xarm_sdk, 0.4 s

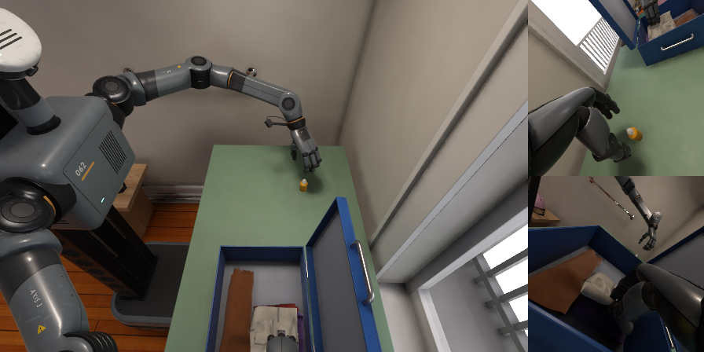R 595 -364 77, 0 21 -98, -1 98 21, 0, tips 16 37 124, 24 54 125, 6 54 125, -13 48 121. L 675 206 138, 2 0 -100, -59 81 -1, 60, tips 16 -9 124, 27 -85 125, 6 -85 124, -16 -85 121. Base. Camera 585 -450 825, -5 65 -76, 100 5 -2
right.set_servo_cartesian([595.3, -363.8, 76.9, 167.6, 0.4, -179.3])
right.set_gripper_position(0)
right.move_thumb(16.5, 37.4, 124.3)
right.move_index(24.0, 53.6, 125.1)
right.move_middle(5.6, 54.2, 125.1)
right.move_ring(-12.7, 48.1, 121.1)
left.set_servo_cartesian([675.3, 205.9, 137.6, -179.7, 0.9, -144.1])
left.set_gripper_position(530)
left.move_thumb(16.3, -8.7, 123.6)
left.move_index(27.0, -85.1, 124.9)
left.move_middle(5.6, -85.1, 124.5)
left.move_ring(-16.0, -85.3, 121.3)
base.move(0.0, 0.0, 0.0)

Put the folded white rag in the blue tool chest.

right.set_servo_cartesian([595.5, -367.6, 77.3, 168.7, 0.5, -179.8])
right.set_gripper_position(235)
right.move_thumb(16.6, 24.8, 123.5)
right.move_index(25.3, 69.3, 124.0)
right.move_middle(5.6, 68.9, 124.6)
right.move_ring(-13.9, 66.4, 121.3)
left.set_servo_cartesian([675.3, 205.8, 137.6, -179.7, 0.9, -144.1])
left.set_gripper_position(534)
left.move_thumb(16.2, -8.5, 123.6)
left.move_index(27.2, -85.3, 124.9)
left.move_middle(5.6, -84.9, 124.4)
left.move_ring(-16.4, -85.1, 121.3)
base.move(-0.1, 0.0, 0.0)
